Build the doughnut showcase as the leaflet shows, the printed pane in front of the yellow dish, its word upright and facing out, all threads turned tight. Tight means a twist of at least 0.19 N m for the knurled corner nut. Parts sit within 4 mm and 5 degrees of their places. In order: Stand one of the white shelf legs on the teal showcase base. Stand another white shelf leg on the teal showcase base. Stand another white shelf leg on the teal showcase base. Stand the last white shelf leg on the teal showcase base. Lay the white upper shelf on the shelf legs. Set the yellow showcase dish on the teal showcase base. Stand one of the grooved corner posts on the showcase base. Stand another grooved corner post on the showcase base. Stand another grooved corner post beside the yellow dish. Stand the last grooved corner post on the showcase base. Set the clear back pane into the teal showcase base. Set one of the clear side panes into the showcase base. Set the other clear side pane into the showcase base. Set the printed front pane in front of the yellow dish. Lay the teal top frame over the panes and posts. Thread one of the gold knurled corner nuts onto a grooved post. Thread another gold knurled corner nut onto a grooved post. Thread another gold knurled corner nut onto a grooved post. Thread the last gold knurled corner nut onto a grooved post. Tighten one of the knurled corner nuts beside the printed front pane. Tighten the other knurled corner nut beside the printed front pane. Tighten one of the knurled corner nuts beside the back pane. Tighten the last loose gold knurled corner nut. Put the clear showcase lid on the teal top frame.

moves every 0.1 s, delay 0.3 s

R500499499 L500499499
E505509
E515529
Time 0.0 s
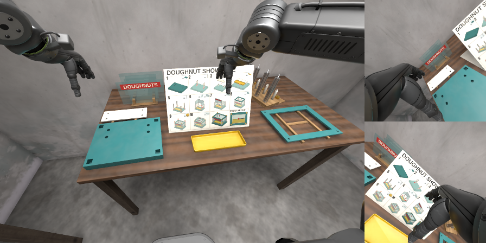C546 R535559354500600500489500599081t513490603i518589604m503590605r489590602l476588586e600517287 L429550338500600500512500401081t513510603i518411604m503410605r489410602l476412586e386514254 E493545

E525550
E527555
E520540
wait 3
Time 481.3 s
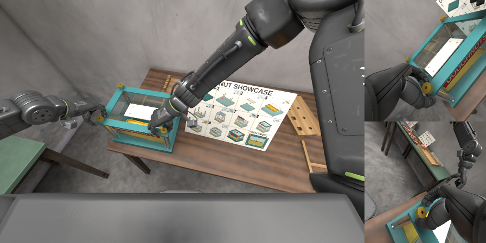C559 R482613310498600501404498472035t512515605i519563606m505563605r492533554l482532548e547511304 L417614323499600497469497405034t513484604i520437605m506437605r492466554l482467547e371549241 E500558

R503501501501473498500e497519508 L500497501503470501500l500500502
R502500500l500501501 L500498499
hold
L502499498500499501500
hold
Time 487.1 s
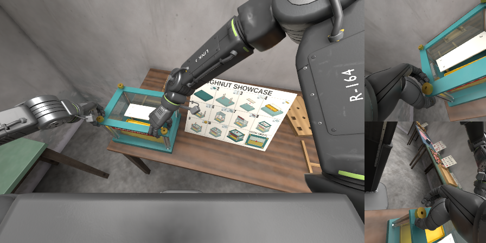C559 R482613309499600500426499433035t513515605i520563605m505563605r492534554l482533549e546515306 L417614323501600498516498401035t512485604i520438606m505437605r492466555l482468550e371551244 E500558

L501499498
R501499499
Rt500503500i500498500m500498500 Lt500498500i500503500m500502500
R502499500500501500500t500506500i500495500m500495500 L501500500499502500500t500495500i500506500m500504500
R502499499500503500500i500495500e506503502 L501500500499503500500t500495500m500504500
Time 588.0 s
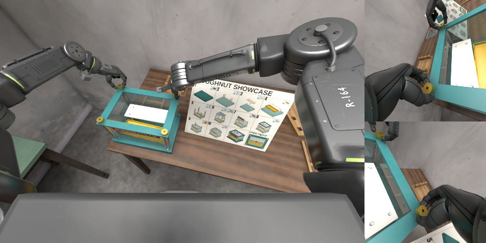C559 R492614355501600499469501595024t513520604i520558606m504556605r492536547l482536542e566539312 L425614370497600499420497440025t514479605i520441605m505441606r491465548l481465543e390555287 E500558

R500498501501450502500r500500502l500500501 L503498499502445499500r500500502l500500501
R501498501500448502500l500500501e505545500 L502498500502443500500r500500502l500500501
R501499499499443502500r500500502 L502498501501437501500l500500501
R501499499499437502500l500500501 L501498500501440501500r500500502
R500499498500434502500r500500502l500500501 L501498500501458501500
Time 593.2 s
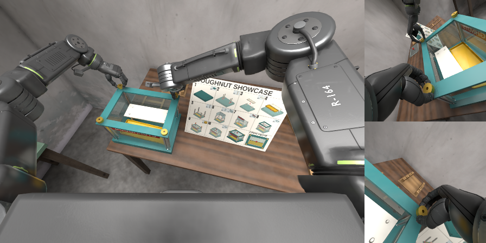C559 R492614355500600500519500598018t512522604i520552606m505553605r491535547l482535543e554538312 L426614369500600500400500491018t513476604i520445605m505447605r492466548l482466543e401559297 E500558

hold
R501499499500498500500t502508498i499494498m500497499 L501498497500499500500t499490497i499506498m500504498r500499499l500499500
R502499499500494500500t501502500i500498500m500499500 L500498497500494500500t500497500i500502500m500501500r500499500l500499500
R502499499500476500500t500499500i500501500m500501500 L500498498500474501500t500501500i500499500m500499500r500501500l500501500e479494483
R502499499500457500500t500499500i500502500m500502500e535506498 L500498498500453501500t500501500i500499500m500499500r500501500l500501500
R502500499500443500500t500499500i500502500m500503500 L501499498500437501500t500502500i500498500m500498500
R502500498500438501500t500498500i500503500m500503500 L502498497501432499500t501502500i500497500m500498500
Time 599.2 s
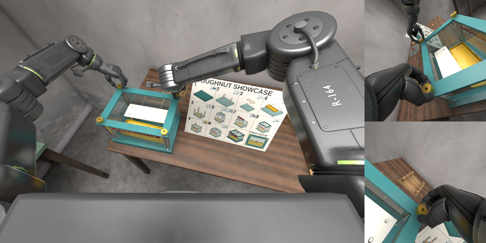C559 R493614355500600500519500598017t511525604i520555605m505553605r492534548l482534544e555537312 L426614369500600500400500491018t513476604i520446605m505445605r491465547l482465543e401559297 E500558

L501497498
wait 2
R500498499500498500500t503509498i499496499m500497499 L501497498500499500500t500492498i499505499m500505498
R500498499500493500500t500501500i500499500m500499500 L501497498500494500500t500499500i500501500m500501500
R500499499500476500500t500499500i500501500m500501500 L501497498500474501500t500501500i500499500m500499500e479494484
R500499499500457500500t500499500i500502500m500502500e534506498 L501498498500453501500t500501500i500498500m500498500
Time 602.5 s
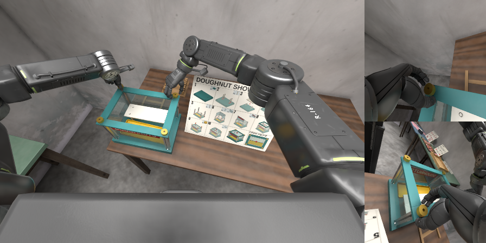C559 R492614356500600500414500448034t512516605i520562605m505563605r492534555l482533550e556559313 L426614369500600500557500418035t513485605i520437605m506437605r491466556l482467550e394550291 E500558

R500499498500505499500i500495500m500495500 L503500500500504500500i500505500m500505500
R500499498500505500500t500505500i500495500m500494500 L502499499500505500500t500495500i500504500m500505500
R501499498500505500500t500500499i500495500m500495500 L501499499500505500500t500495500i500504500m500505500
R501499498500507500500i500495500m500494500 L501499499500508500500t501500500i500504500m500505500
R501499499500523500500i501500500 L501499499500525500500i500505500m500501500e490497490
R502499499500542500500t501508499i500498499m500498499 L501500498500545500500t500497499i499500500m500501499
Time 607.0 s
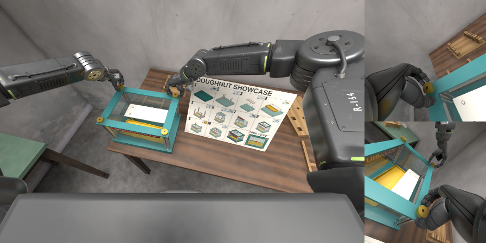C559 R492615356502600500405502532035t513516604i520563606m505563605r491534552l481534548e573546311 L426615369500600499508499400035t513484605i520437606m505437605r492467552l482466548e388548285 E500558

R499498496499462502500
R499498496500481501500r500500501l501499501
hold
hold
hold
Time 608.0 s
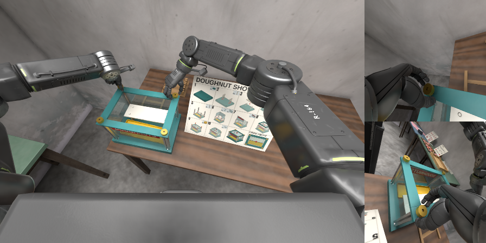C559 R492614356500600500414500449034t513516604i520563606m505563605r492533556l482533550e556559312 L426614369500600500557500418035t513485605i520437606m505437605r492466556l482467550e394548292 E500558

hold
hold
R501500498500502500500t500502500i500497500m500498500 L501499499500501500500t500497500i499504500m500502500
R501500498500504499500t500505500i500494500m500495500e501497500 L501499500500503500500t500494500i499506500m500505500
R502500498500505499500 L501499500500504500500i500507500
R502499498500505500500t500505500i500494500m500495500 L501499499500505500500t500494500i500507500m500505500
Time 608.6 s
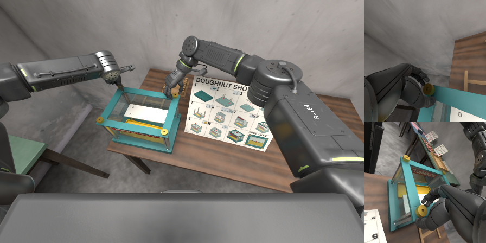C559 R492614356500600500414500449034t513516604i520563606m505563605r492533556l482533550e556559312 L426615369500600500557500418035t513485605i520437606m505437605r492466556l482467550e394549292 E500558

R501499498500505500500t500504500i500494500m500495500 L501499499500505500500t500494500i500507500m500505500
R501499498500508500500t500504500i500494500m500495500 L501499499500508500500t500499500i500507500m500505500
R501499499500524500500t500499500i500499499m500495500 L501499499500525500500i500502499m500505500
R502500499500542500500t500501500i499497499m500499500e537488497 L501499498500545500500t500500499m500505500e483497482
R502499499501554500500t501508498i499495498m500498499r500500499 L501499498500560500500m500505500
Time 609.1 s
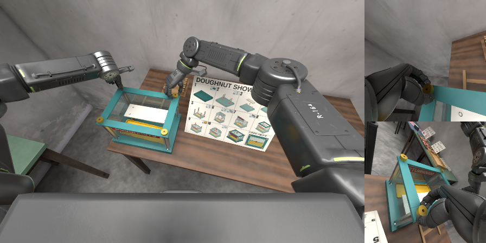C559 R492614355501600500411500455021t513521605i520555606m505556605r492533556l482533550e558558313 L426615370500600500552500415021t513478605i520445606m505444605r492466556l482467550e394549291 E500558

R501498498501559501500t502514496i499492498m500497498r500500498l500500498 L501499497500565500500t500492498i499506499m500501499r500500499
R501498497501555502500t503517495i499491498m499494497r500500497e518456496 L501498498501561499500t501487497i499510498m500503498r500500498l500500498e491500491
R500498497501551503500l501500498e498444498 L501498499502555499500t501482496i498512497m500505497r500500497
R501498497500546502500r500500498l501500498e485444498 L500498500502550499500i498513496m500507497
R501498496499545501500i498491497r500500498e485465499 L500498500501549499500i498512496r500500498l501500498
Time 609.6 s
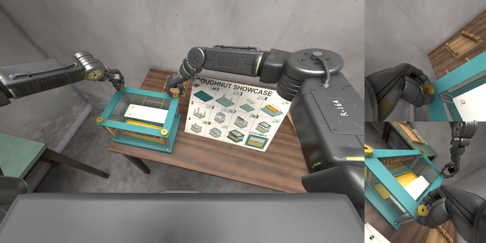C559 R492615356503600500400503506019t511522604i520554605m506553605r492533555l482533550e570552311 L426615369499600498497498400020t513479605i520446606m505448606r492466556l482467550e388548285 E500558

R500499497499546501500r500500498l500500498e493491500 L500498500501551499500r500500498
R500499498501549501500 L501498500501554499500t502484495r500500498l501500498
R500498499502555501500t505515496r500500498l500500498 L503498499501560499500
R500498499502560500500e470506506 L503498499501560499500r500500498l500500498
R500498500501564500500e457502506 L502498498500545498500
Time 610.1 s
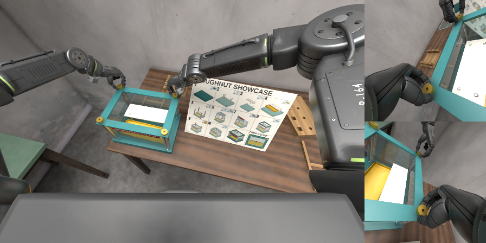C559 R492615355501600498431502572017t511523604i520553606m504552604r492533551l482533546e569535310 L426615369499600499425498434017t512478605i521447606m505448605r492466552l483467547e389551285 E500558

R499498499501561500500r500501498l500501499 L502497498500525499500
R499498499501544499500 Lr500499498l500499498
R499498498m501497499l500501499
L501498498
hold
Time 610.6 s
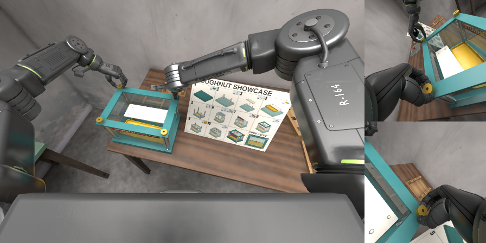C559 R492615355499600499506501600017t511522604i520553605m504552604r492534549l482534544e558537312 L426615370501600500400501490017t513478605i521447606m505449605r492467550l482467545e401558297 E500558

Lt502484495r499499499l500499499
Rt507516496r500501499l500501499
hold
hold
L500497498
Rt507516495r499501500
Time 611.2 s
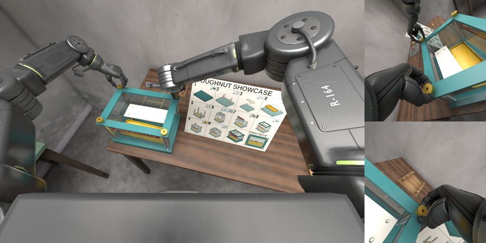C559 R492615355500600500519500598017t510522604i520553605m505552604r492534548l482535543e554537312 L426615370500600500400500491017t513478605i521447606m505449605r492465548l482465543e401558297 E500558

hold
hold
R500499499
hold
R500499499500500500500
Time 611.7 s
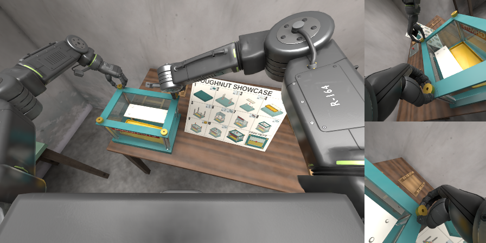C559 R492615355500600500519500598017t511522604i520553605m505552604r491535547l482535543e554537312 L426615370500600500400500491017t513477605i521447606m505449605r491465547l482465543e401558297 E500558

hold
Rt506513497i499493498 Lt502487497i498510497m500504498r500499500
R499499499500499500500t502505499i499497499m500499499 L501497498500499500500t501495499i499504499m500502499
R499498499500495500500t500499500i500501500m500501500 L501498497500495500500t500501500i500499500m500499500r500501500
R499499499500478500500t500499500 L500498498500477500500t500501500i500499500m500499500r500501500
R499499499500459500500t501499500i500502500m500502500e535507498 L500499498500455500500t500501500i500498500m500498500
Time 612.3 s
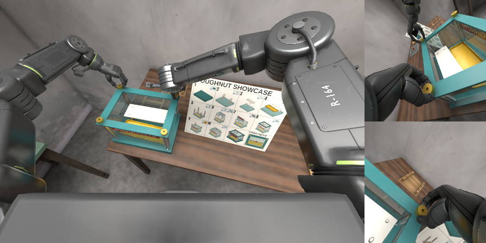C559 R492615355500600500519500598018t512522604i520553605m506552604r491536547l482535543e554537312 L426615370500600500400500491017t513477605i521447606m505448605r491465547l482465543e401558297 E500558

R501499498500445500500t501498500i500503500m500502500 L500499498500440501500t500502500i500498500m500498500
R502499498500440500500t501496500i500506500m500506500r500500501l500500501 L501498497501434500500t500505500i500494500m500494500r500500501l500500501e467478468
R502499499500441500500t501494500i500508500m500508500r500500503l500499503 L503498497502436499500t500507500i499491499m500490500r500501503l501502502
R502499499500445501500t501497500i500506500m500507501r500499503 L503498497502440498500t500504500l500501503
R502498500500448501500r500499505l501498504 L504499497502444498500t500501500i499497499m500496500r500501505l501502504e496487495
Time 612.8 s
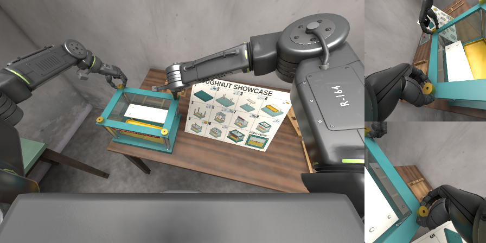C559 R492615355501600500483501599023t512519605i520555605m505555604r491536547l482535543e562538312 L426615370498600499411498454023t513480605i521444606m505445605r492465547l482465542e393556290 E500558

R502498501500450502500l500499502 L503498499502446499500r500500504l500501505
R501498502500451502500r500499504e511533500 L502498500502446499500i500502500
R501498501500449502500l500500501 L502498501502443500500r500500503
R501499500500443501500r500500502 L502498500501437500500i500501500r500500502l500500501
R501499499499437501500l501500501 L502498500501440501500e527500529
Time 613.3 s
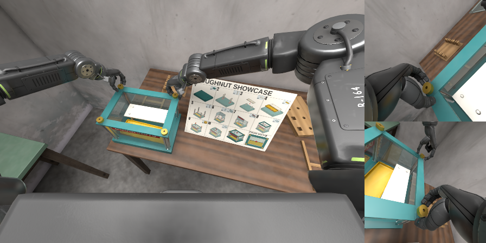C559 R492615355502600499419502558035t513515605i520563605m505563605r491534552l482533547e571538311 L426615369499600498476498403036t513485605i520436605m505436605r492467553l482467547e387548284 E500558

R500499498499433502500l501500501 L501498499501458501500l500500501
R500499497499440502500l500500501 L500498499501478501500
R499499496499460502500l500500501
R499499496500480501500l500500501 L500499498500498501500
R501499497
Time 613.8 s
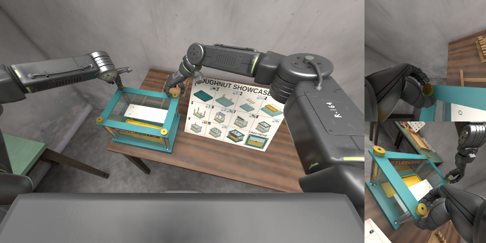C559 R492615356502600500402502482035t513515605i520563605m505563605r491534555l482533548e565556312 L426614369501600500552500414035t513484605i520437605m505437605r492466555l482468550e393548291 E500558

hold
L502499499
hold
hold
hold
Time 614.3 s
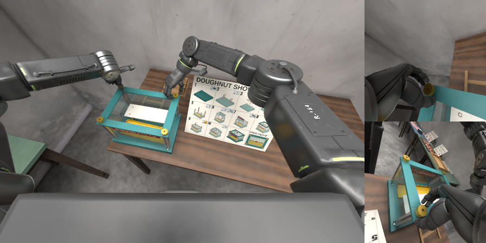C559 R492614355500600500414500449035t513515605i520563605m505563605r491534555l482533549e556559313 L426614369500600500557500418035t513484605i520437605m505437605r492466555l482468550e395548292 E500558

L501500499
hold
hold
hold
R500499498500502500500t500502500i500498500m500498500 L501499499500501500500t500498500i500501500m500502500
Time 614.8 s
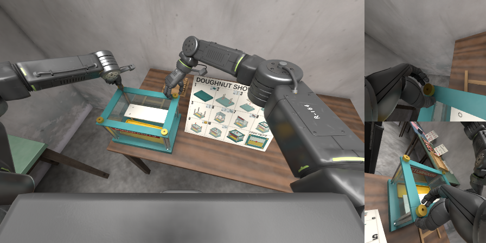C559 R492614355500600500414500449035t513515605i520563605m505563605r491534555l482533549e556559313 L426614369500600500557500418035t513484605i520437605m505437605r492466555l482468550e395548292 E500558

R500499497500504500500t500505500i500494500m500495500e501498501 L501499499500503500500t500494500i500505500m500505500
R500499497500505500500t500505500m500495500e504496500 L501499499500504500500
R501499497500505500500t500505500i500494500m500495500 L501499499500505500500t500494500i500505500m500505500
R501500498500504500500t500504500i500494500m500495500 L501499499500504500500t500495500i500505500m500505500
R501500498500508500500t500499500i500494500m500495500 L501498499500508500500t500495500i500505500m500505500
R501500499500524500500t500499500i500494500m500495500 L500499499500525500500t500500499i500505500m500505500
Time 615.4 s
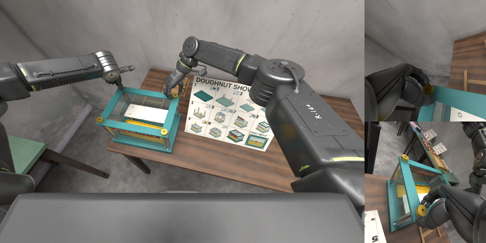C559 R492615355500600500412500452027t513519605i520558606m505559605r491534555l482533549e557559313 L426615369500600500555500417027t513480605i520441605m505441605r492466555l482468550e394548292 E500558

R502500499500542500500i500499500m500494500 L500499498500545500500t500497499i500501500m500501500
R502499499501554500500m500494500e542478495 L501500498500560500500t500490497i499502499m500502498r500500499l500500499e480495479
R501498498501559501500t501505499i499497499m500498499 L501499497500565499500t500484496i499504499m500504498r500500497l501500498
R500498497500556502500t501512498i499493498m500497498r500500499l501500499 L500498499501561499500t500483495i499507498m500507497
R500498497500551502500t502517496i499491497m499495496r500500497l501500498e497443498 L499498500502555499500l501499498
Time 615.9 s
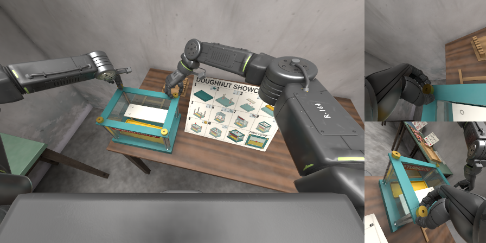C559 R492615355501600500404501473021t512518605i520552606m506553606r491534555l482533549e564557312 L426614370500600499534499406020t513479605i520446606m505446606r492466555l482468550e391548288 E500558

R501498497500546502500t503517496m499494497e485444498 L499498501502550499500t499486496i499508497m500508497r500500498l501500498
R501499497500545501500t504517496i498490498m499493497l500500498e485464499 L499498501501550499500r500500498
R501499497500546501500i498490497r500500498l500500498e493491500 L500498500501552499500i499507498r500500498l500500498
R500498497501550500500r500500498 L502498500501556498500
R500498498501556500500t506515496i498489496m500491496r500500498l501501498 L502498500501561498500r500500498l500500498
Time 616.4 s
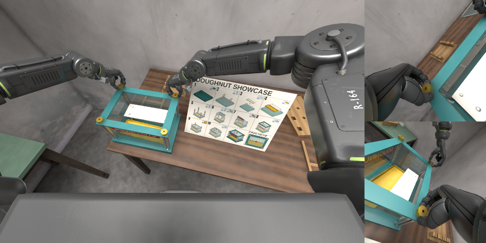C559 R492615355501600500412501548017t511521604i521551605m505551605r491534553l482533548e570539311 L426615369499600499453498412018t514475604i520446605m505445605r492466552l483467547e387548284 E500558

R499498498502561500500e469506506 L502497499500560498500
R499498498502564500500r500500498l500501498e458504506 L502497499500543498500
R499498498502559500500 L503497498500524498500t497485496r500499498l500499499
R499498497501541500500
R499498497501522499500t506516496m500492497r500501498l500501499
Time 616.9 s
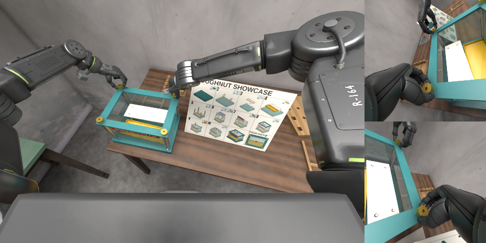C559 R492615355501600498466502594017t510522604i521552606m505552605r492534551l482534545e565537311 L426615370499600500404499471018t515476605i520446605m505445605r492467550l482467545e396556293 E500558

hold
hold
L502498499t497484495m500506498r499499499l500499499
Rt507515496i497488496r500501499
hold
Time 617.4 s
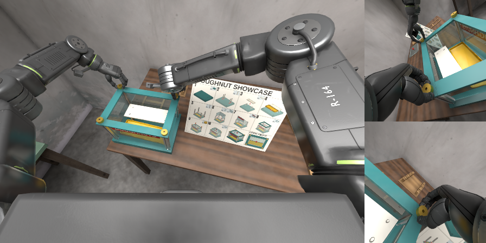C559 R492615355500600500519500598017t510522604i521552606m505552605r492535548l482535543e555538312 L426615369500600500400500491018t514476605i520446605m505445605r492466548l482466544e401558297 E500558

R501499499500500500500 L501499498
hold
hold
hold
hold
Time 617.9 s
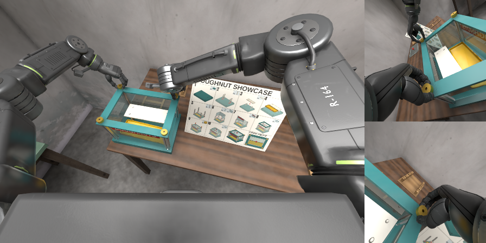C559 R492615355501600500520500598017t512522605i520552606m505551605r492536547l482535543e554538313 L426615369500600500400500491018t513476605i520446605m505445605r491465547l482465543e401558297 E500558

R501499499
hold
hold
Rt503516495m500494497r500501500
R500499499t501510498i499492498m500496499 Lt499491498i499504499m500505498r500499500
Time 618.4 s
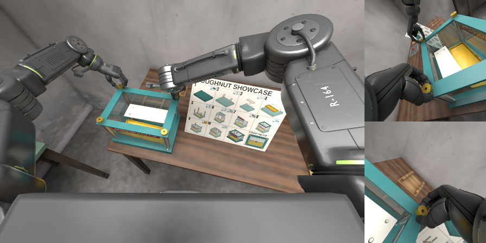C559 R492615355501600500520499598017t513521605i520552606m505550605r492536547l482535543e554539313 L426615369500600500400500491018t512476605i520446605m505445605r491465547l482465543e401558297 E500558

R499499498500498500500t500502500i500499500m500499500r500499500 L502498499500498500500t500498500i500501500m500501500r500499500
R498499498500489500500t500499500i500501500m500501500r500499500 L502498500500489501500t500501500i500499500m500499500r500501500
R498499498499470500500t501499500i500502500m500501500e525506499 L501499500500468501500t500501500i500498500m500498500r500501500
R499499498499452500500t501498499i500502499m500502499 L501499499500448501500t500501500i500497500m500497500
R500499498500442501500t501497500i500502500m500502500 L501499498501436500500t499502500i500497500m500497500
R501499498500439501500t500494500i499509499m500509499r500500501l500499502 L502498497502434499500t500507500i500493500m500493500r500500502l500500501e471476472
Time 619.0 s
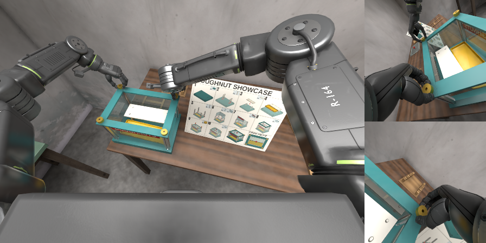C559 R492615355501600500514500599021t513520605i520554607m505552606r492535547l482535543e555539313 L426615370500600500401500485021t513478605i520445605m505444606r491465547l482465543e401558297 E500558

R502499498500442501500t499495500m500511499r500499503 L503498497502437498500m500496500r500501503l500501503
R503499499500445501500t499498500i500506499m500509499l501498504 L504498497502441498500i499496500r500501506l501502504
R502498501500448501500t499501500m500503500r500499506l500499503 L504498498502444498500t500501500l501501504e498489498
R502498502501450502500l500500503 L503498499502445499500l500500503e503498504
R500498502501450502500m500498500l500500502 L501498500502444500500r500500503l500500502
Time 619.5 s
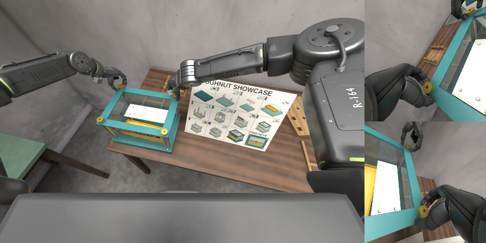C559 R492615355502600499439502579035t514514605i519562605m505562605r492535549l482534545e569539312 L426615370498600499447498415034t512484605i520437606m505437606r491466549l482466545e388551285 E500558

R501499500500446502500m500499500r500500502e498548502 L500498500502440501500r500500502
R501499499499440501500l500500501 L501498500501435501500l500500501e525501528
R501499498499435501500r500500501l500500501 L501497500501448501500l500500501
R500499498499434502500 L501498500501468501500
R500499497499449502500l501499501
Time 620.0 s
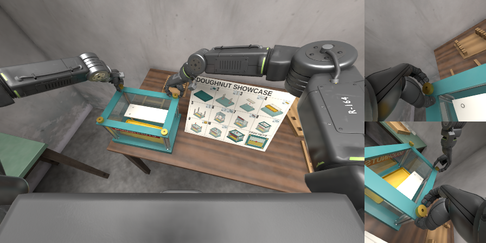C559 R492615356502600500402502519035t513516605i520563605m505563605r492534555l482534548e573548311 L426615369500600499523499403035t512484605i520437606m505437606r492466555l482467549e389548286 E500558

R499499496500469502500
R500499496500487500500
hold
hold
L501499499
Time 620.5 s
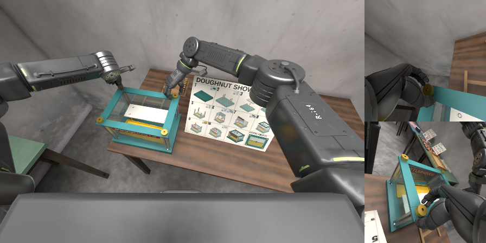C559 R492615355499600500413499450035t513516605i520563605m505563605r492534555l482533550e558559312 L426615369500600500557500418035t512484605i520437606m505437606r492466555l482467550e395548292 E500558

R501499499500501500500t500505500i500496500m500496500 Lt500493500i500505500m500505500
R501499498500502500500t500506500i500495500 L500499499500502500500i500506500m500506500
R501499497501504500500m500495500 L501499499500503500500t500493500i500506500m500506500
R502500497501505500500t500505500i500495500m500496500 L501499499500504500500t500493500i500506500m500506500
R502500498500505500500t500500499i500495500m500496500 L501499499500505500500t500498500i500506500m500506500
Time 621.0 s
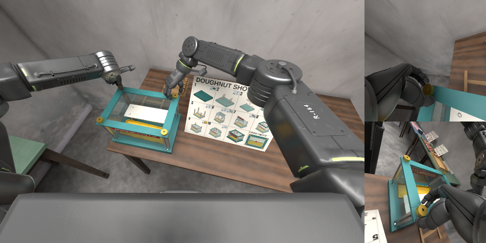C559 R492615355500600500414500449031t513518605i520561605m505561605r492534555l482533550e556559312 L426615369500600500557500418029t512481605i520439606m505440606r492466555l482467550e394548292 E500558

R501500499500505500500i500495500m500496500 L501499499500505500500t500499499i500506499m500501499
R500499499500511500500t500499500i500495500m500496500e508497500 L501499499500513500500t501491497i500503499m500503498
R501499499501529500500i499500500m500495500 L501499498500531500500t501483496i500503499m500504498r500500498l501500498
R502499499500546500500i500501500m500495500e542483495 L501499498500550500500t501481495i499505498m500505498e481496481
R502499498500557500500t500503500i500498500m500499500 L501499498500562500500t501482495i499507498m500506498r500500497
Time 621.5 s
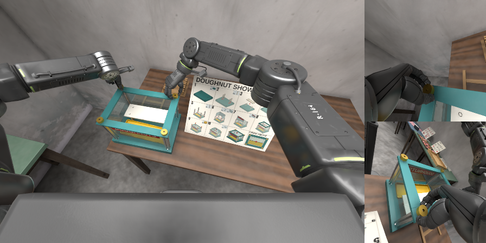C559 R492615355500600500411500455022t513520604i520555605m505555605r492534555l482533550e558559312 L426615370500600500552500414021t512479605i520446606m505446606r492466555l482467550e394548291 E500558

R501499498500559501500t501509498i500494499m500498499r500500499l500500499 L501499498500564500500i499509497m500507497l500500498
R500499497500555502500t501515496i499491498m500496497r500500497l500500498e511448497 L500499499501559499500r500500498
R500499497501549502500t502516495m500494496 L499498500502553499500r500500498l500500498
R501498497500545502500t503516496i498491497m500492497l501500498e481443498 L499498501502550499500
R502498497500544501500t504515496r500500498l501500498e483467499 L500498501501549499500r500500498l501499498
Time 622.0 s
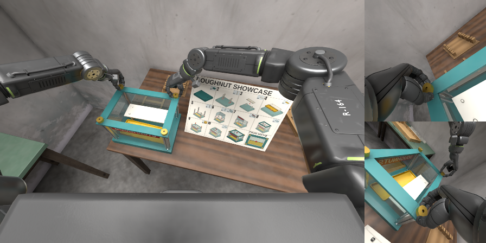C559 R492615356503600500402502519019t512521605i520553606m505553605r492534555l482533549e571551311 L426615369499600498483498401018t512475605i520445605m505445605r492466552l482467547e388547285 E500558

R501498497500545501500t505515496i498490497r500500498 L501498500501550499500
R500498498501549501500r500500498l500500498 L503498499501554499500r500499498l500499498
R500498499502555501500e486514505 L503498499501560499500
R500498499502561500500r500500498l500500498e477521507 L503498498500558499500
R500498498501564500500 L503498498500541498500
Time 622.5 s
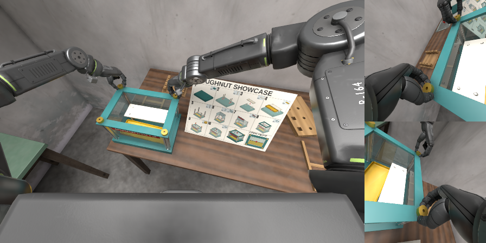C559 R492615355501600499433502574018t510522604i520552606m506552605r492534551l483533546e568533310 L426615370499600499423499436018t513476605i521445605m506446605r492467550l483466544e389552286 E500558

R500498498501558500500e460510505 Lt500483494m499506498r500499499l500499499
R500498497501539499500t505516496r500501498l500501499
R499498497501520499500
hold
Lr500499499
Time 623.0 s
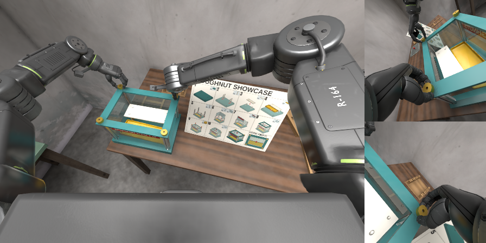C559 R492615355499600499508501600017t511522604i520552606m506552605r492534549l482533544e559539312 L426615369501600500400501490018t513475605i521445605m505446605r492465548l482465543e401558296 E500558

Rt505515496r499501499l500501499
R501499498500500500500
hold
hold
hold
Rm499493497r500501500 Lt500484495
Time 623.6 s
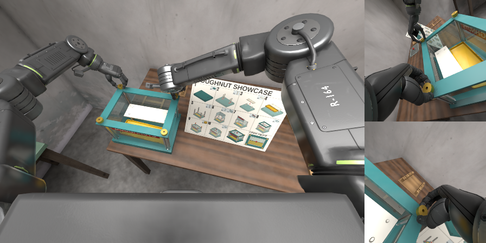C559 R492615355500600500519500598018t512522604i520553606m506552605r492535547l482535543e554538312 L426615369501600500400501491017t513475605i521445605m505446605r492464547l482465543e401558297 E500558

R499499499500499500500t502507499i499495499m500497499 L501498498500499501500t500492498i499504499m500503499
R499499499500494500500t499500500i500501500m501500500r500499500 L501498497500494501500t500501500i500499500m500499500
R499499499499477500500t500499500m500501500r500499500e517506500 L500499498500474501500
R499499499499457500500t500499500i500502500m500502500 L500499498500453501500t500501500i500498500m500498500
R500499498500444500500t501498500i500502500m500502500 L500499498500439500500t500501500i500498500m500498500
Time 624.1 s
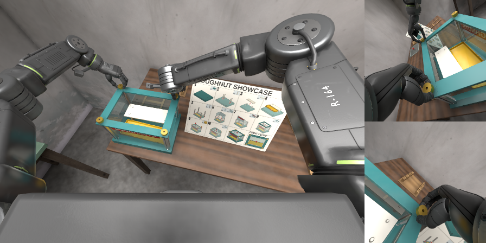C559 R492615355500600501519499598018t512522604i520553606m505552605r491536547l482535543e555538312 L426615370500600500400500491018t513475605i521444605m505446605r492464547l482465543e402558297 E500558

R501499498500439500500t501497500i500503500m500503500 L502498497501434500500t500503500i500497500m500497500e468478468
R503499498500441500500t500493499i500509499m500509499r500499503l500498502 L503498497502436499500t500508500i500493500m500493500r500502502l500501501
R503499499500444501500t500495499l500499504 L503498497502439499500t500506500i499494500r500502505l500502504
R502498501500447501500t500499500i500505500r500499506 L503499498502443498500i499497500m501496500r500501504l500501503e495488495
R501498502500449501500m500501500l500500502 L503498499502445499500i499501500r500500503l501501505
